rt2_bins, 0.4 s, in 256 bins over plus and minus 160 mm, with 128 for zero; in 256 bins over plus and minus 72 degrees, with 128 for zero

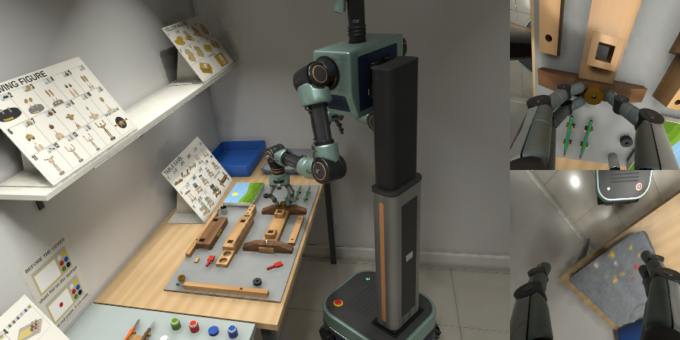R 433 -238 162, 0 0 -100, 0 100 0, 126, tips 0 -75 146, 12 74 147, -12 74 147. L 277 278 66, 0 0 -100, 71 70 1, 29, tips 0 24 145, 12 -23 146, -12 -22 146. Base. Camera -980 1276 992, 74 -52 -42, -62 -77 -15

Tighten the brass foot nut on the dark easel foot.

0 128 128 128 128 128 128 0 128 128 128 128 128 128 128 128 128 127 129 127 128 128 212 196 128 128 128 128 128 128 128 128 128 128 128 128
